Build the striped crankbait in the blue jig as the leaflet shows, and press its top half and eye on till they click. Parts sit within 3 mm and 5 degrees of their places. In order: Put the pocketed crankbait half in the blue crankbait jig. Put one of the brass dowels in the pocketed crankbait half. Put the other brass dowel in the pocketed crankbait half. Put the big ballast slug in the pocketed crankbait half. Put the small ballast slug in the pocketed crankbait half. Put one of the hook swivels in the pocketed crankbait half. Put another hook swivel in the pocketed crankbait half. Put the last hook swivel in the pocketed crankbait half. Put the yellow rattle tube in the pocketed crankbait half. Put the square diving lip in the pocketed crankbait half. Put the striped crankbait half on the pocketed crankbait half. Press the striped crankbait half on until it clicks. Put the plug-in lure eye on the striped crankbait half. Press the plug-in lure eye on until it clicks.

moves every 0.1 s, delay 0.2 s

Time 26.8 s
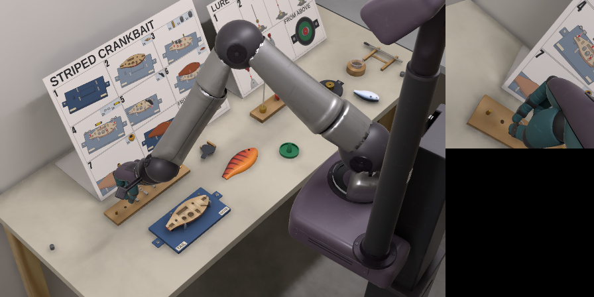C545 R449832536496600504428494569000t515538625i516555626m507544567r490542559l478540554e517705531

R576497499500500500500t501507498i501493498
R569501499i501492498
R557503499t501508497i502491497m500501499r500500499l501500499
R543504499t501509497m500501498r500501498l500501498e507499511
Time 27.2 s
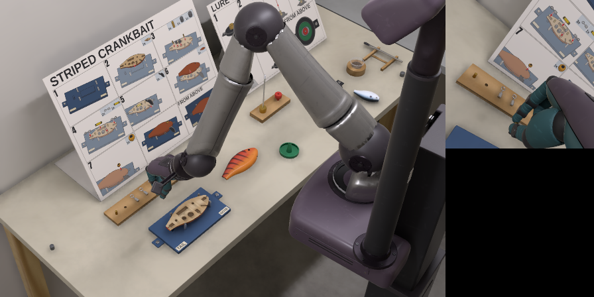C545 R472829536495600505428493569000t515538625i516555626m507544567r490542559l478540554e525697532

R529505499t501508497i501492497
R517506500t501506498i500495498
R509506500m500500501r500500501l501499501
Rt501505499m500499502r500499502l501499502
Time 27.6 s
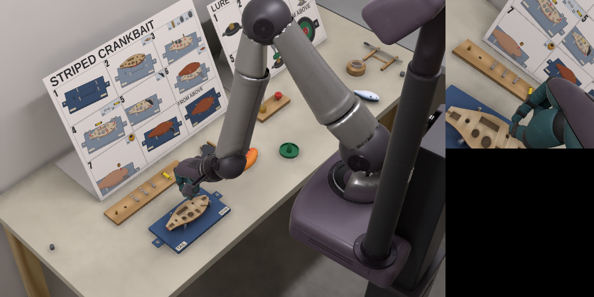C545 R485831536495600504428494569000t515538624i516554626m507545565r490542558l478541552e527697535

hold
R502500500
hold
hold
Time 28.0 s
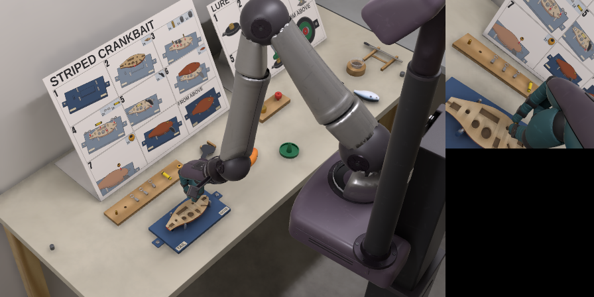C545 R486832536495600504428494569000t515538625i516554626m507544567r490542559l479540554e526698536

R501500500499500499500
R501500500498500497500
R500500501497500496500
R500500501496500495500
R500501501
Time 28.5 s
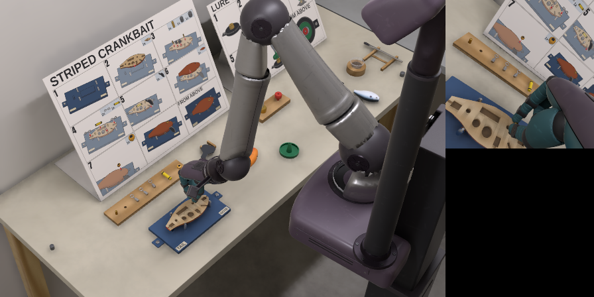C545 R486832536497600503428496569000t515538625i516554626m507544567r490541559l479540554e526697536

R500502500
R501503500
R501503500
hold
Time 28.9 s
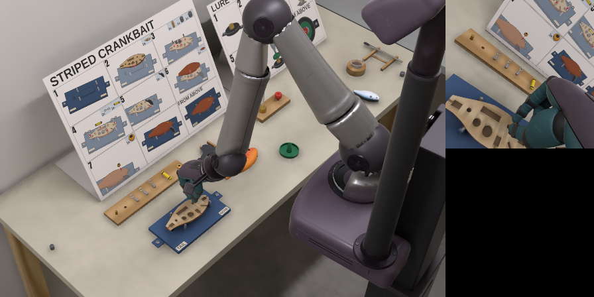C545 R486833536501600500428501569000t515538625i516554626m507544567r490541559l479540554e527697536

R501501501
hold
hold
hold
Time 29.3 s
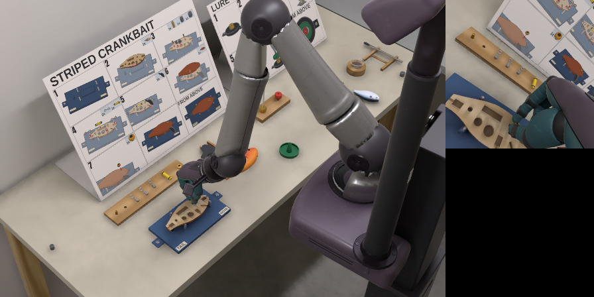C545 R486834536501600500428501569000t515538625i516554626m507544567r490541559l479540554e526698536

R501500500
hold
R501501500
hold
R502502500
R502502500
R502502500
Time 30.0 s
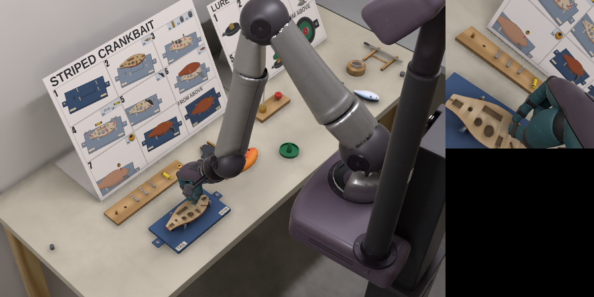C545 R486834536501600500428501569000t515538625i516554626m507544567r490541559l479540554e526698536

R501502500
R501502500
hold
hold
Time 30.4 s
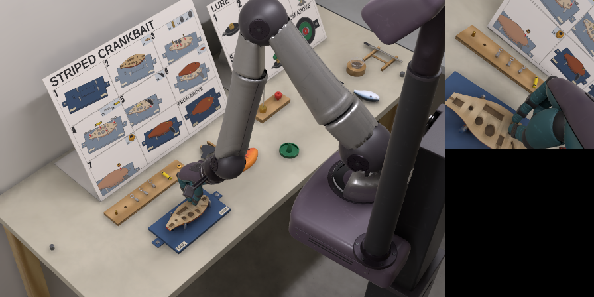C545 R486835536501600500428501569000t515538625i516554626m507544567r490541559l479540554e525699537

hold
Rt500504499i501496499m500500501r500500501
Rt500501500i500499500r500500501
Rt500499500i500501500m500500499r500500499
Rt500497500i499503500m500500499r500500499
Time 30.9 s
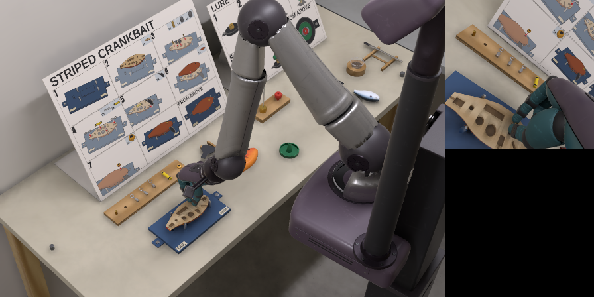C545 R486835536501600500428501569000t515538625i516555626m507544568r490541560l479540554e525699537

Rt500495500i499505500
Rt500494499i499506499m500500502r500500502l500500502
Rt500497500r500499505l500498503
Rt500499500m500500502
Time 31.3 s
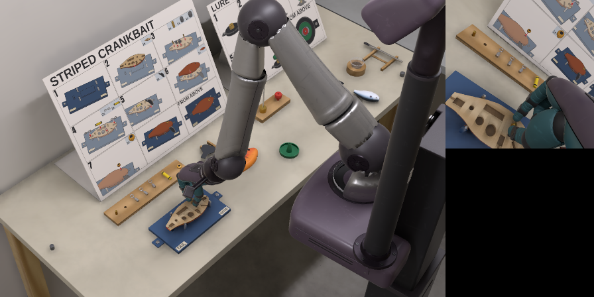C545 R486835536501600500428501569004t515533625i516559626m507544567r490541560l478540555e525699537

Rm500500502r500499503l501499503
R501497500i500500501m500500502r500500502
R501494500m500500502
R501490500m500500502r500500501
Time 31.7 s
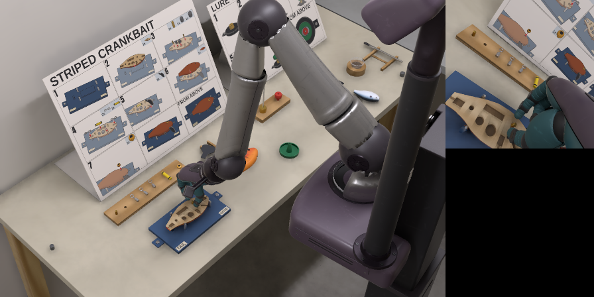C545 R486835536501600500428501569006t515532625i515562625m507544570r490540565l479539558e525699537

R502487500m500500502l500500501
R502487500m499500502
R502488501m499500502
R502491500
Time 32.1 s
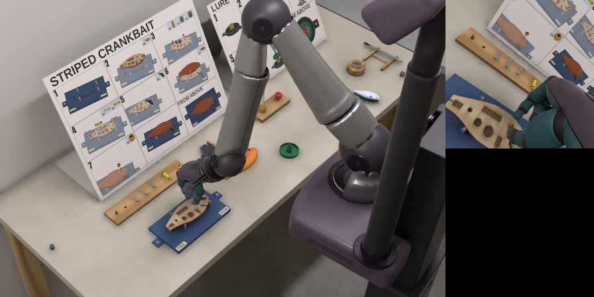C545 R486832536501600500428501569006t515532625i516561626m506544573r490540566l479539560e528696535

R501495500m500500501
hold
hold
hold
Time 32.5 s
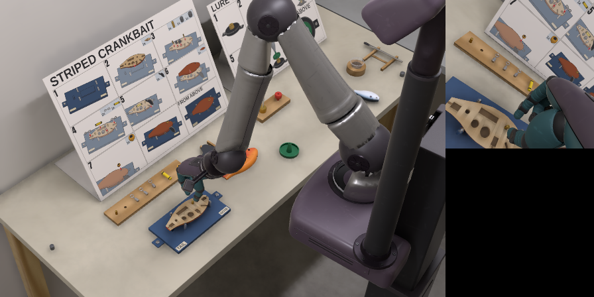C545 R486830536501600500428501569006t515532625i516561626m506544574r490540566l479539560e529694534

hold
R495494500500500501500t500499500i500501500
R485490498
R468490496501500502500
R451492493
R436495491502500502500
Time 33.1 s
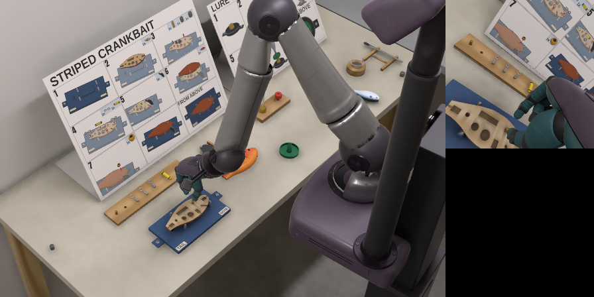C545 R483829535501600500428500569007t515531625i516562626m506544574r490540566l479539560e529694532

R426497490502500502500
R424499489502500503500
R427502490
R437505491501500503500
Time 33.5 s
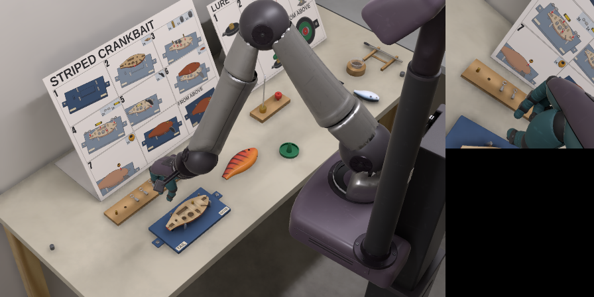C545 R463827533499600502428498569007t515531625i516562626m506544574r490540566l479539560e522698528

R450507493
R466509495501500502500
R479511497
R489510498
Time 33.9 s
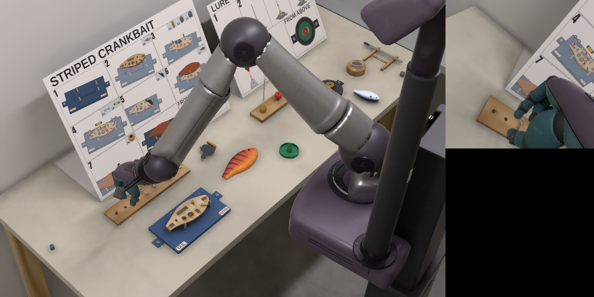C545 R443829530497600503428496569007t515531625i516562626m506544574r490540566l479539560e514707526

R496508500
R499505500
hold
hold
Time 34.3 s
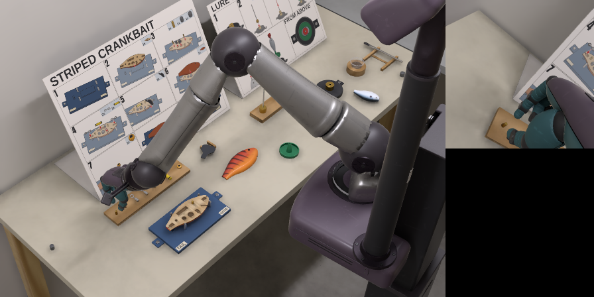C545 R439832530496600504428495569007t515531625i516562626m506544574r490540566l479539560e512710525

hold
R500507502501500501500
R498514504e492513504
R498518504
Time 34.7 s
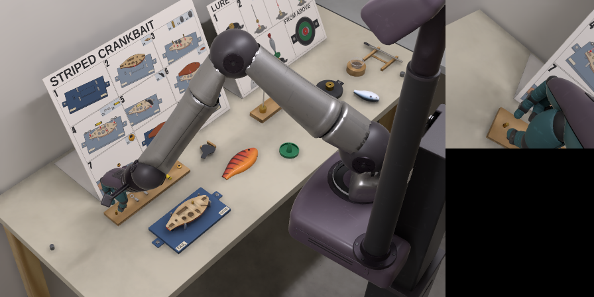C545 R438833530496600504428494569007t515531625i516562626m506544574r490540566l479539560e511711525

R498518503
R500514502
R501511501
hold
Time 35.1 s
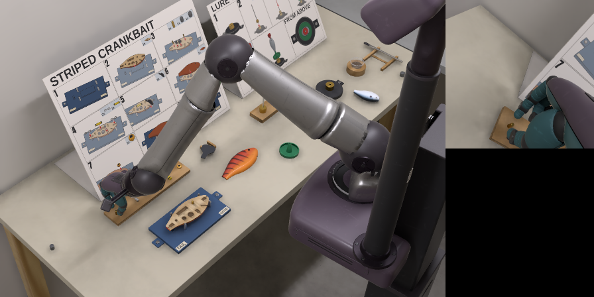C545 R437839531495600505428493569007t515531625i516562626m506544574r490540566l479539560e508715526

hold
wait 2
Rt500507500i500494500
hold
Rt501508499i501493499
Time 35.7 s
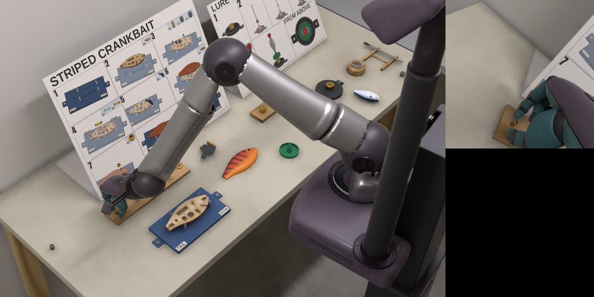C545 R437840531495600505428493569007t515531625i516562626m506544574r490540566l479539560e508716526

Rt500507499i501493499
Rt501506500
Rt500504499i500497499
Rt501508497i501493497m500500498r500500498l500501498
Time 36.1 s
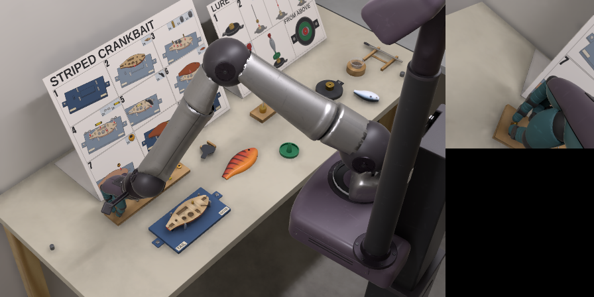C545 R437841531495600505428493569000t515537625i516555626m506544574r490540566l479539560e508716526

Rt501509496i501492496m500500497r500500497l501500497
Rt501511497i501491497m500500497l501501497
Rt501510497m500500497r500500497l501501497
Ri501490497m500500497r500500497
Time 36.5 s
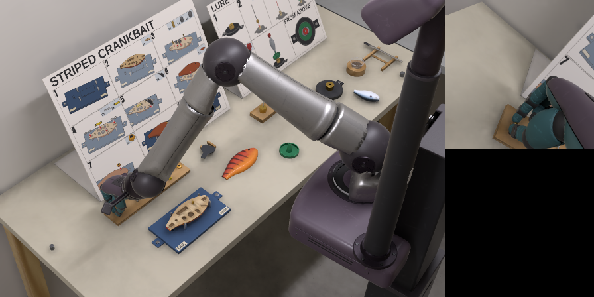C545 R437841531495600505428493569000t515538624i516554625m506544572r490540564l479539557e508717526

R501498501i502490497m500500497l500500498
R501495500m500500497r500500497l500500498
R501491500t501508497i501492497m500500497l500500498
R502488500t501505498i501494498m500500497r500501498l500501498
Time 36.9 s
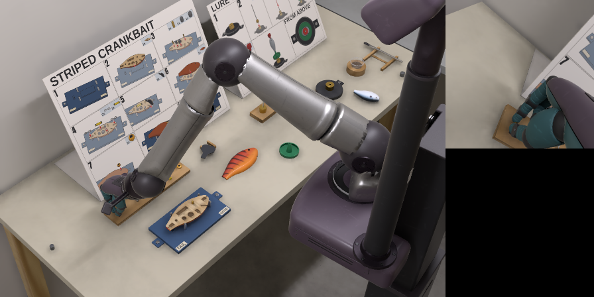C545 R437841531495600505428493569000t515539625i516555626m506544568r490540560l479540555e508716526

R507483499m500500499r500502499l500501500
R515476497i501495499m500500501r500501501
R529473494m500500502l500500502
R547476490
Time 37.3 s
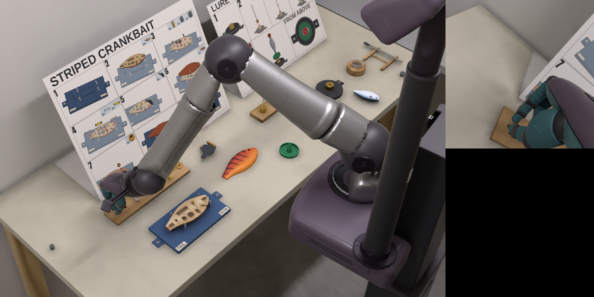C545 R438837531495600505428493569000t515538624i517554626m506544565r490542558l479541553e510712526

R562483486
R572490484
R571496484i501493497
R564501486t501507498i501492497
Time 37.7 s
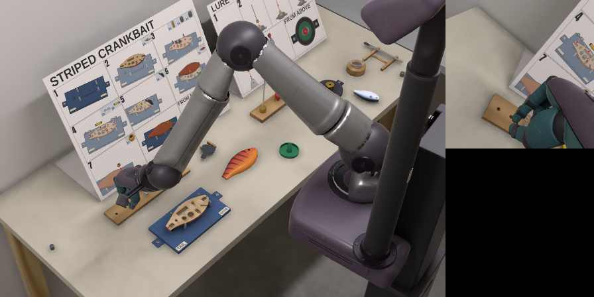C545 R455830527495600505428493569000t515538624i517555626m506544567r490541560l478541554e518702524

R552503488t501508498i501492497m500500499r500500499l501500499
R538505491t501509497i501492497m500500498r500501498l500500498
R526506494t501509498
R516507497t501506499i501495499
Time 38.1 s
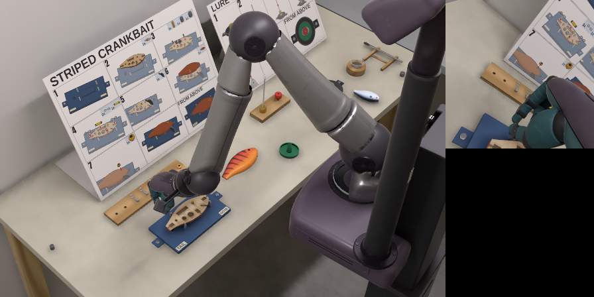C545 R471830523495600505428493569000t515538624i516554626m506544567r490541559l479541554e521698523

Rm500500501r500500501l501500501
R504503500
Rt501505498m500500502r500499502l501500502
hold
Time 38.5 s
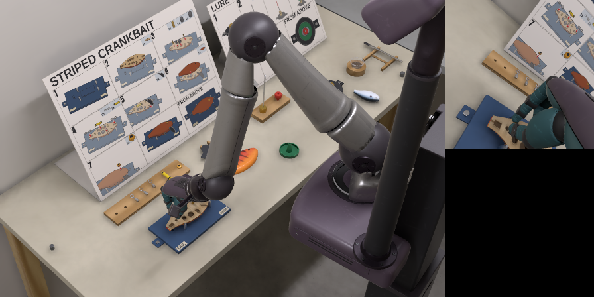C545 R476832522495600505428493569000t515538625i517555626m506544566r490542559l479541553e520699523

hold
hold
R501500501497500500500
R500500501496499501500
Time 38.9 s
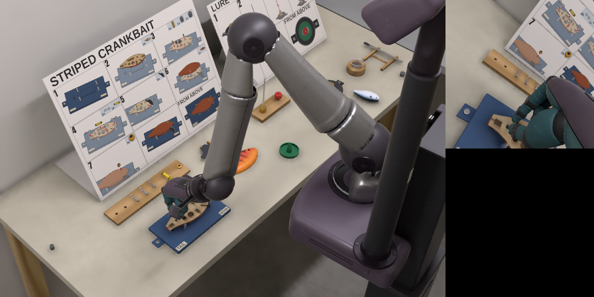C545 R476832522495600505428493569000t515538625i517555626m506544568r490541560l479541555e520699523

R500501501496500501500
R501502501
R501503500
R501503500
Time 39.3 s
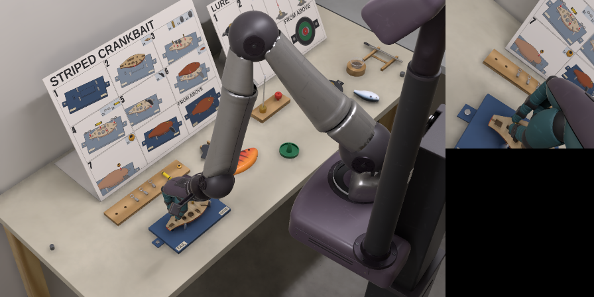C545 R476833522495600501428495569000t515538625i517554626m506544568r490541560l479541555e520699525

hold
hold
hold
hold
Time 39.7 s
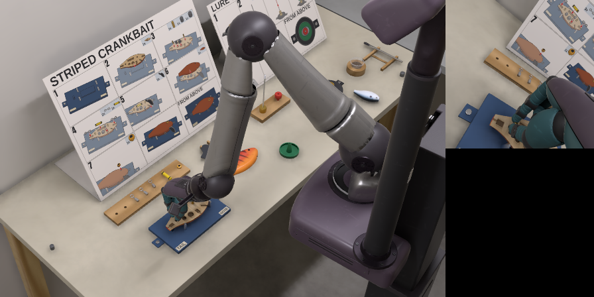C545 R476834522495600501428496569000t515538625i517554626m506544568r490541560l479541555e520700525

R502501500
R502502500
hold
R501501500
R501501500
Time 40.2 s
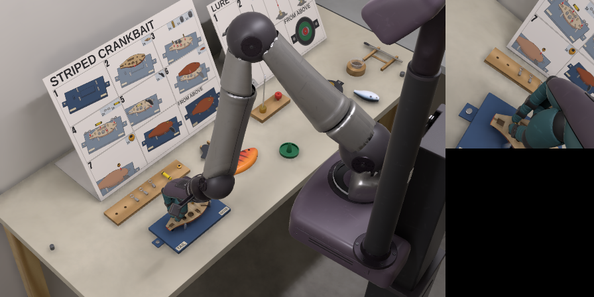C545 R476834522495600501428496569000t515538625i517554626m506544568r490541560l479541555e519701525

R501502500
hold
R501502501
hold
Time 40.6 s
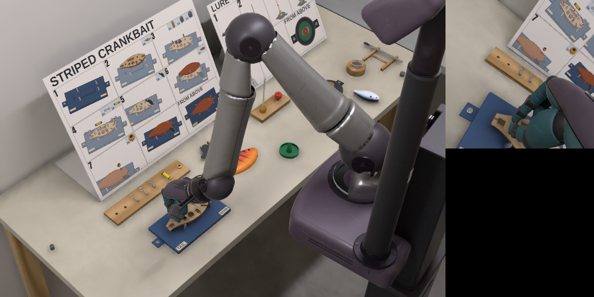C545 R476835522495600501428496569000t515538625i517554626m506544568r490541560l479541555e519701525

R502501501
R502501500
hold
R501500500
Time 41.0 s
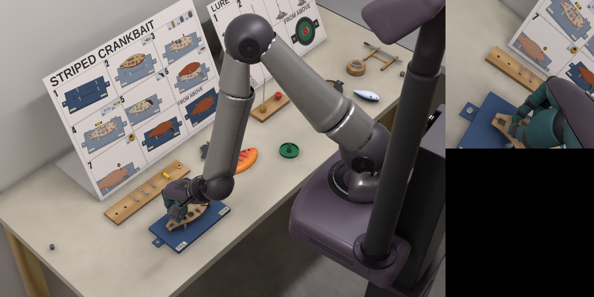C545 R476836522495600501428496569000t515538625i517554626m506544568r490541560l479541555e518702526

hold
hold
hold
Rt500504499i500495498
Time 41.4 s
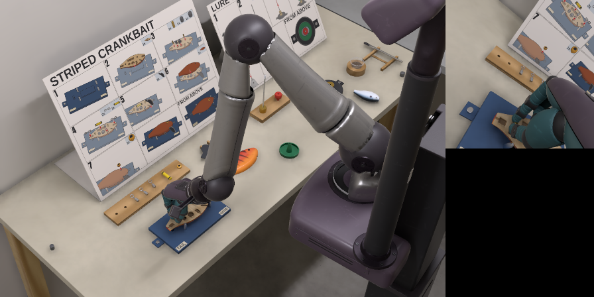C545 R476836522495600501428496569000t515538625i517554626m506544568r490541560l479541555e518702526

Rt500501500i500498500
Rt500499500i500501500
Rt500497500i500503500
Rt500495500i500505500
Rt500493499i499508499m500500502r500500502l500500502
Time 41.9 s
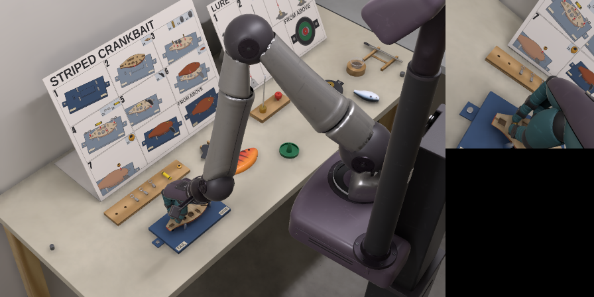C545 R476836522495600501428496569000t515537625i516555626m506544568r490541560l479541555e518702526

Rt500493499i499506499m500499504r500498503l500498503
Rt500494500i499503500m500500505r500498503
Rt500501500m500499503r500499503l500499503
R502497500i500499500m500500502
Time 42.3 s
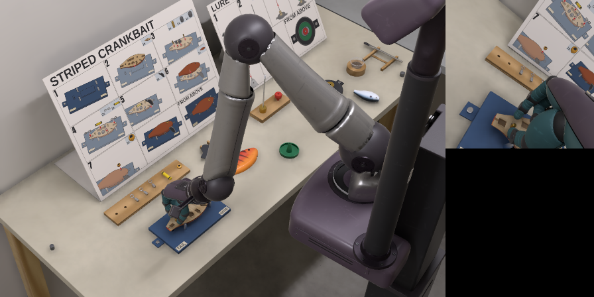C545 R476836522495600501428496569008t515530624i516562625m506543571r491540562l479539557e518702526

R502494500m500500502
R501490500r500501501
R501487500
R501486500
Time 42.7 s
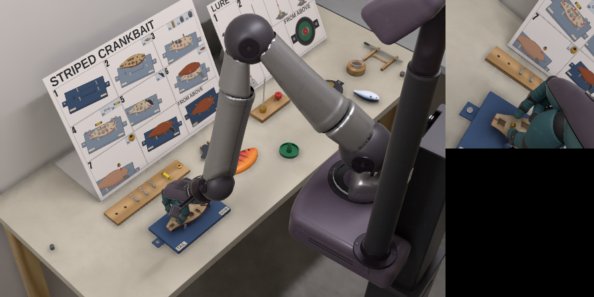C545 R476835522495600501428496569006t515531624i516562625m506543574r491540565l479539559e519701525

R501487500
hold
hold
hold
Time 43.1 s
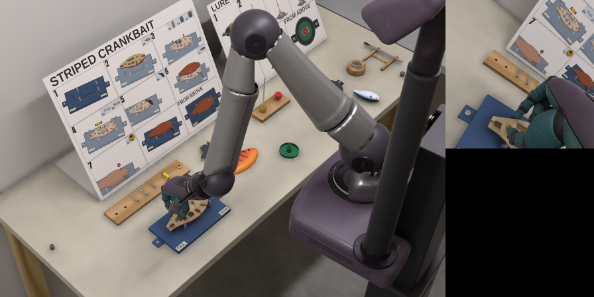C545 R476831522495600501428496569006t515531624i516562625m506543574r491540565l479539559e522697524

hold
hold
Rt500496501i500507501m500500504
Rt500483503i501520503m499504521
Rt500468502i503533501m498527543
